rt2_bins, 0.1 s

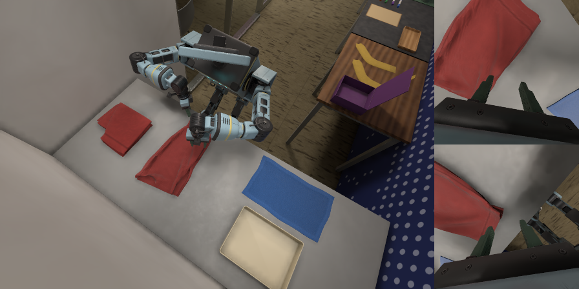R 394 -47 884, 3 23 -97, -74 -65 -17, 55. L 570 163 957, 4 0 -100, -49 87 -2, 55. Base. Camera 903 466 1907, -37 -21 -90, -56 82 4

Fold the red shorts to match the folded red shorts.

0 129 129 128 129 129 122 127 122 128 127 126 129 141 127 128 128 128
